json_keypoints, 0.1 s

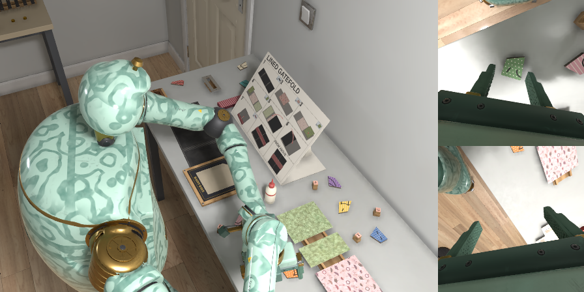R 391 -241 272, 20 0 -98, 98 -5 20, 110. L 394 -32 37, -1 0 -100, 31 95 0, 54. Base. Camera 155 -717 1270, 14 67 -73, 98 -19 1
{"right": {"points": [366.3, -241.2, 389.3, 326.9, -238.0, 258.7, 454.1, -244.0, 284.9]}, "left": {"points": [394.3, -32.4, 156.9, 405.3, 3.0, 36.9, 382.0, -67.6, 37.0]}, "base": [0.0, 0.0, 0.000]}

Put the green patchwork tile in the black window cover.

{"right": {"points": [366.2, -241.1, 389.3, 326.8, -237.9, 258.7, 454.0, -243.9, 284.9]}, "left": {"points": [394.8, -30.4, 150.5, 406.0, 4.9, 30.4, 382.8, -65.8, 30.5]}, "base": [0.2, 0.0, 0.000]}
